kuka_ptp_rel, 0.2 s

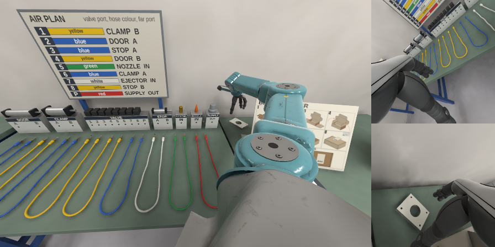R joints 90 102 -88 61 58 -79 75, 199 -839 934, -8 4 -100, -38 -92 -1, 96, tips 15 -12 123, 21 106 124, 4 107 125. L joints 99 73 -54 135 92 -80 25, 409 232 1093, 10 3 -99, -79 61 -6, 96, tips 15 13 122, 21 -104 125, 4 -106 125. Torso joints 248. Base. Head -60 36. Camera 136 -76 1319, 41 -71 -58, -87 -50 0

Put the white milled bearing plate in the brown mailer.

R: PTP_REL {A1 -1.29, A2 -3.39, A3 -5.30, A4 -10.43, A5 5.31, A6 7.36, A7 -2.95}
